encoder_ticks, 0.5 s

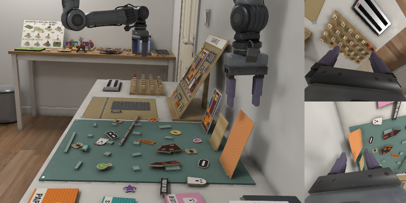R joints 45 97 -97 91 -35 3 25, 217 -662 1001, 6 -3 -100, -87 50 -6, 55. L joints 0 0 2 102 0 -101 -2, 430 259 993, 0 0 -100, 0 100 0, 94. Torso joints 737. Base. Camera -387 -1173 1214, 52 81 -29, 85 -53 4
2562,3155,947,3079,1649,2086,2335,55,2046,2048,2070,3205,2047,894,2027,94,737,0,0,2048

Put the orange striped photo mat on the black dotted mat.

2552,3140,938,3068,1667,2080,2339,55,2046,2048,2071,3204,2046,893,2027,94,737,0,0,2048
